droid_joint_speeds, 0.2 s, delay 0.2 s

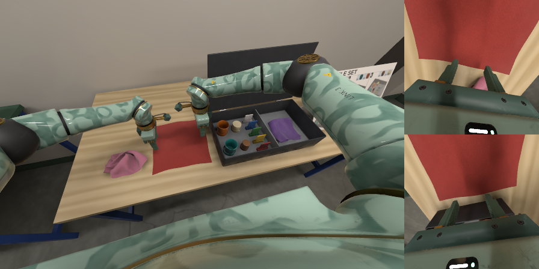R joints 89 21 -109 82 -116 82 -50, 497 -104 107, -1 -1 -100, 100 -2 -1, 61. L joints 82 20 -106 76 -120 80 -57, 505 116 62, -1 1 -100, -100 5 1, 60. Torso joints 382. Base. Head -14 55. Camera 121 -17 607, 56 -14 -82, -24 -97 0

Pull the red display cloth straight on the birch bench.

[-0.21, -0.12, -0.02, -0.29, -0.02, -0.16, -0.06, 0.44, -0.09, -0.06, 0.00, -0.15, 0.01, -0.06, -0.04, 0.45, 0.000, 0.000, 0.000, 0.00, 0.00, 0.00]
